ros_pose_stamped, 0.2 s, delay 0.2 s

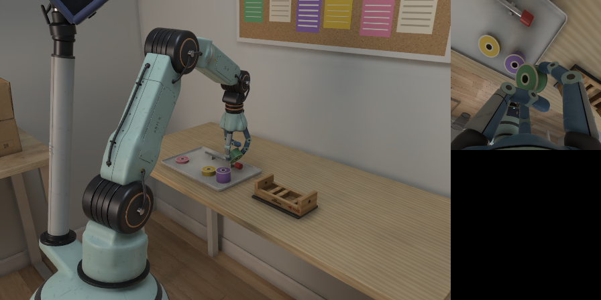R 476 160 117, 1 8 -100, 0 -100 -8, 50, tips 0 28 102, 32 14 149, -32 14 149. Base. Camera -387 -740 629, 63 68 -37, 73 -68 -2
pose: {position: {x: 0.4764, y: 0.1603, z: 0.1173}, orientation: {x: -0.999, y: 0.001, z: -0.003, w: 0.039}}
gripper: {position: 0.0501}
thumb: {thumb_x: 0.0000, thumb_y: 0.0284, thumb_z: 0.1024}
index: {index_x: 0.0324, index_y: 0.0143, index_z: 0.1491}
middle: {middle_x: -0.0324, middle_y: 0.0142, middle_z: 0.1491}
base: {forward: 0.0000, left: 0.0000, turn_left: 0.000}

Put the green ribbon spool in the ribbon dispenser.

pose: {position: {x: 0.4866, y: 0.0624, z: 0.1153}, orientation: {x: -0.981, y: 0.001, z: -0.004, w: -0.193}}
gripper: {position: 0.0354}
thumb: {thumb_x: 0.0000, thumb_y: 0.0283, thumb_z: 0.1024}
index: {index_x: 0.0167, index_y: 0.0121, index_z: 0.1456}
middle: {middle_x: -0.0167, middle_y: 0.0120, middle_z: 0.1456}
